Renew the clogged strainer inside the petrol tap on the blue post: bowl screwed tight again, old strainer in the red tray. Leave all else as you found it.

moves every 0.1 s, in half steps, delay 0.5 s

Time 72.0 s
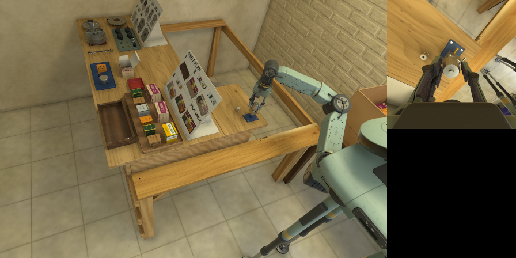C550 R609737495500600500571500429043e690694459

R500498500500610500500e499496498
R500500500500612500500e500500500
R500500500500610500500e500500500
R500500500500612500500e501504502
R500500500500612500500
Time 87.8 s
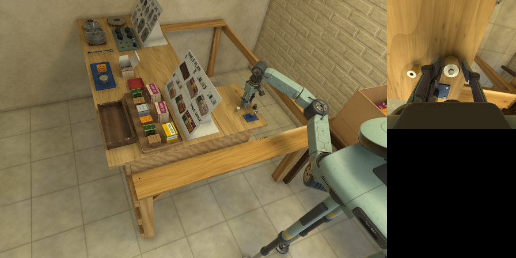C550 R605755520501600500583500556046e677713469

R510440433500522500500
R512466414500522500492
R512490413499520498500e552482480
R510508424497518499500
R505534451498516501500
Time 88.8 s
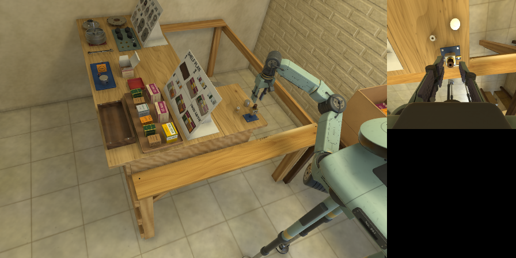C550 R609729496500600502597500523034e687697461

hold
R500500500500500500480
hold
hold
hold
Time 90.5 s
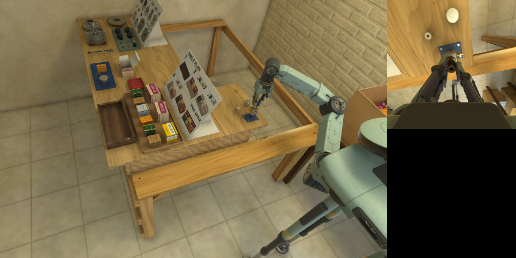C550 R609731494500600500599500516017e689697461

R558484417497522499500e565482447
R558482417496522500500e561486447
R559482419496522500500e559490443
R559482419497522499500
R557484420497522499500
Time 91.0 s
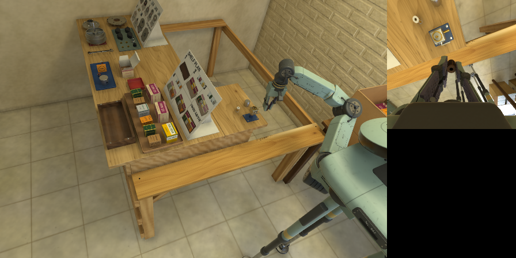C550 R622724476499600501600501499017e706692450

R552484427497520499500e546510456
R540488445497516499500
R526494466497510499500
R512498483
hold
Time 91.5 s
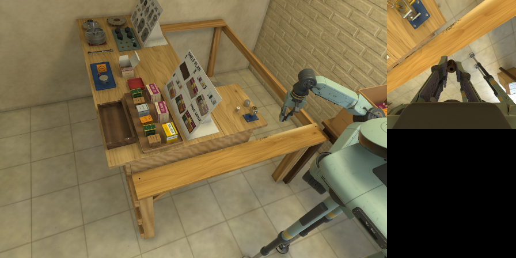C550 R638719454499600501598501479017e723690434

hold
hold
Re499508512
Re492524530
Re487538544
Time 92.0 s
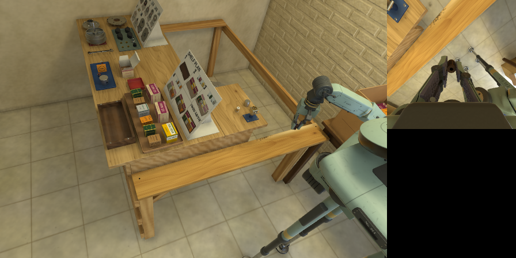C550 R646717444500600500595500469017e728692429

Re489530534
hold
hold
hold
hold
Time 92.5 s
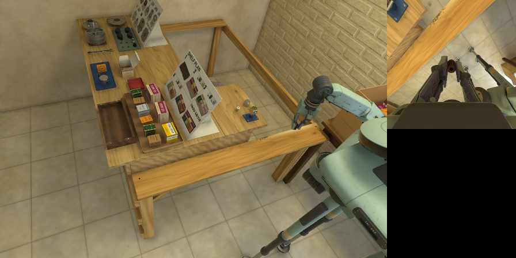C550 R646717444499600500595501469017e727697435

B501501501
B502503503
B504507507
B505510510
B507513513
B509516516
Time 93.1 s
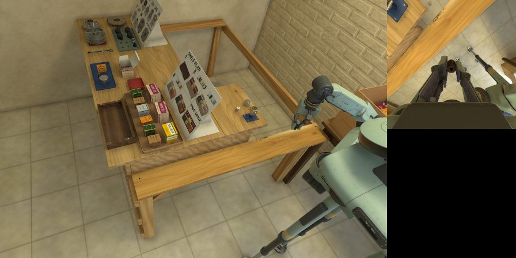C550 R646717444500600500595500469017e726698437

B510520518
B511522521
B513525524
B514527527
B516531530
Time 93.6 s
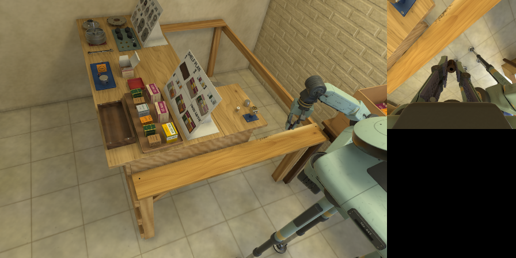C550 R634717442499600500596501473017e714698439

B517533532
R499500498 B518535534
B518537536
B519538537
B520541539
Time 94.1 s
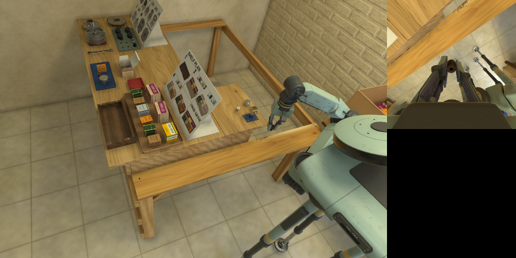C550 R608717438499600500598500482017e688698441

B521542541
B521543541
B522543542
B522544543
B523546544
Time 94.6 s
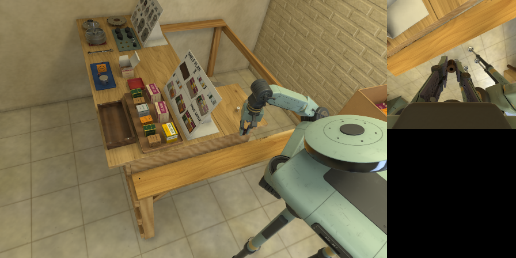C550 R571717426500600500600500496017e649698441

B523547544
B523546544
B522545544
B522545544
B522545544
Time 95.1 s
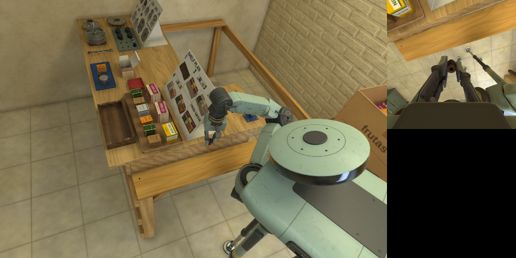C550 R529717406500600500599500512017e605698434

B522544543
B522543541
B521542540
B520540538
B519538537
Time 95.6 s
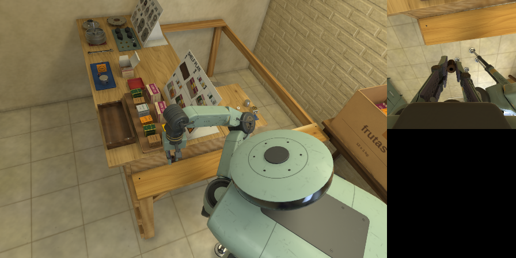C550 R491717379500600500596500529017e561698419

B519537536
B517534533
B516532531
B515529528
B514526526
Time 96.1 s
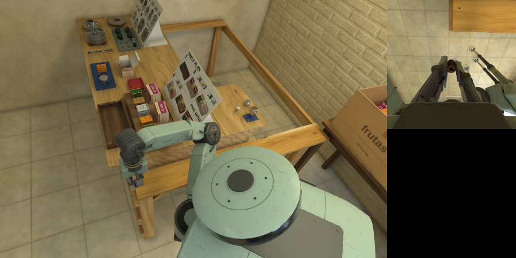C550 R461717349500600500590500543017e524698399

B513524524
B511521521
B509519518
B508516515
B507512511
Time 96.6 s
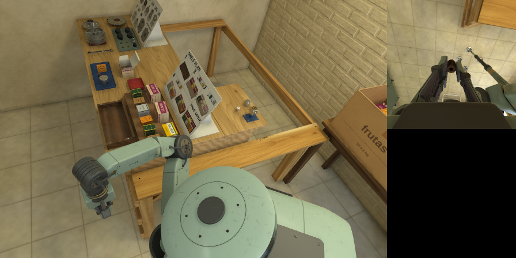C550 R441717323500600500585500553017e498698380

B505509509
B503505506
hold
B502501499
B505503495
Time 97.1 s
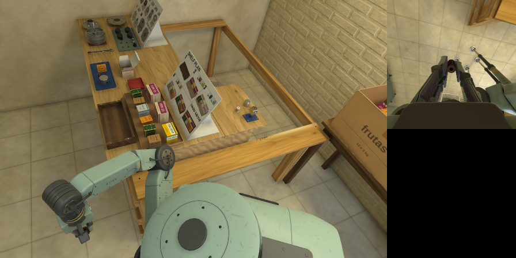C550 R431717308500600500581500558017e484698368

B510505492
B515507488
B519509484
B523511480
B527513477
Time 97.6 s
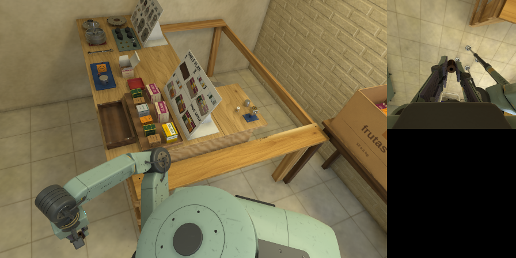C550 R429717306500600500581501559017e482698367

B531514474
B536516470
B539517467
B542518464
B546520461
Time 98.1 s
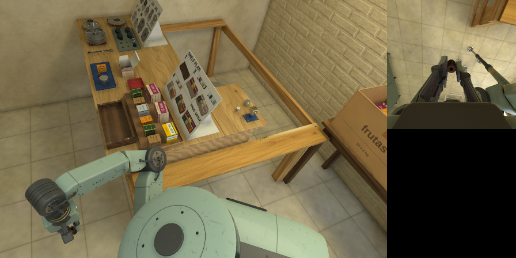C550 R420717311500600500584500554017e476698368

B550522458
B553523456
B555523454
B557524452
B560525448
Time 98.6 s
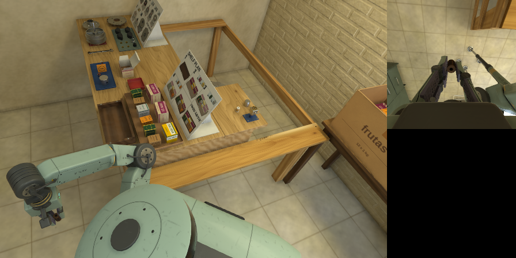C550 R402717323500600500591501542017e466698372

B563526447
B565527445
B567528444
B566528445
B566528444
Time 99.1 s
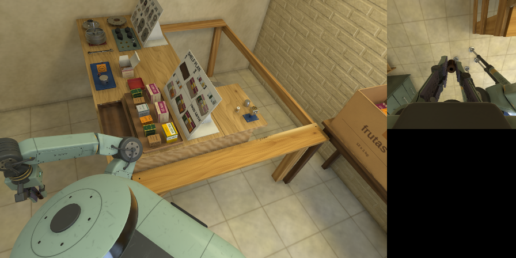C550 R381717342500600500597500525017e452698380

B568529442
B570529442
B570529442
B570529441
B566527444
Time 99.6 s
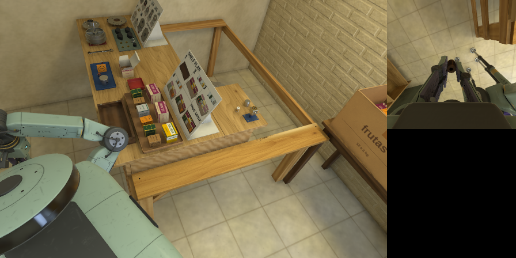C550 R361717370500600500600500504017e438698392

B567528444
B565527446
B563526447
B563526447
B560526449
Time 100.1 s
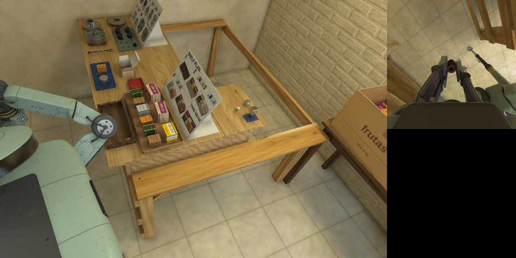C550 R346717403500600500598500482017e426698407

B559525450
B554523454
B552523456
B549522458
B546520461
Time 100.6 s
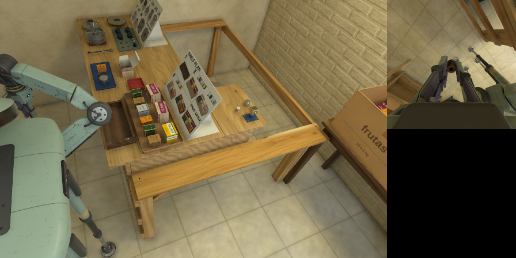C550 R339717436499600500593501462017e419698423

B543518464
B539517467
B536516469
B532515473
B528513477
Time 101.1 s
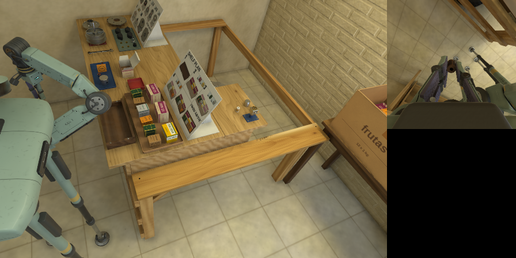C550 R339717463500600500585500448017e415698437

B523511480
B519508484
B514506487
B510505491
B506503495
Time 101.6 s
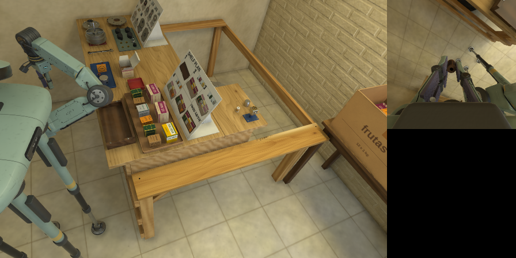C550 R341717481500600500579500438017e414698447

hold
hold
hold
hold
hold
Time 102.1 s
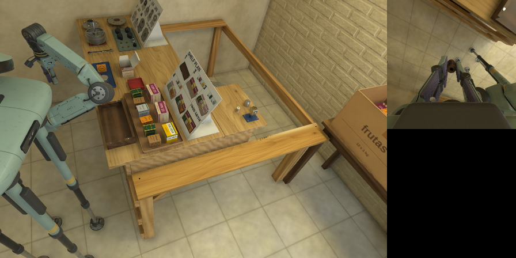C550 R343717488500600500576500435017e414698451

R527506516500502500500e506494471
R556510533500504500500e512488441
R576514544500504500500e508480428
R588516551502504499500e507488439
R592518554502506499500e508506465
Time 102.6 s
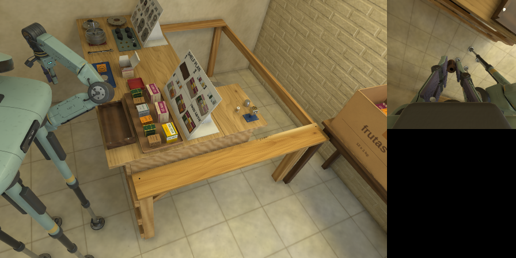C550 R343717488500600500576500435017e414698451

R595518557502506499500e504500471
R595518555502504499500e502500481
R592516554501504497500e506512499
R595520557501506497500e508522512
R593520556501506497500e504514514
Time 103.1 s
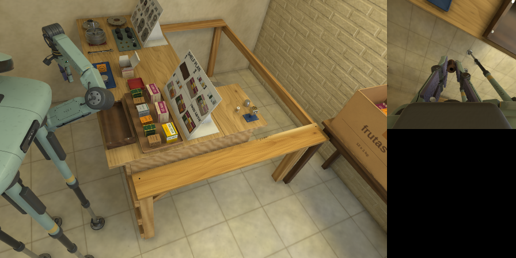C550 R363721500499600499573500432017e417696437

R594520557502506499500e495492509
R593520556502504499500e493488514
R595522555503504496500
R590524555503504496500
R588528555501504497500
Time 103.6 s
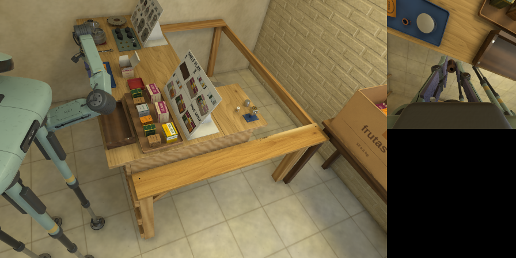C550 R389726515499600499570500428017e418699437

R590530555501504497500
R587532552
R581530550502502499500
R561524540502502499500
R539516526501502497500
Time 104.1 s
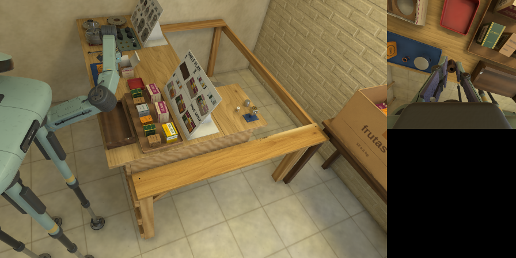C550 R414732530499600499566500425017e417700445

R518508514
hold
hold
hold
R501528502
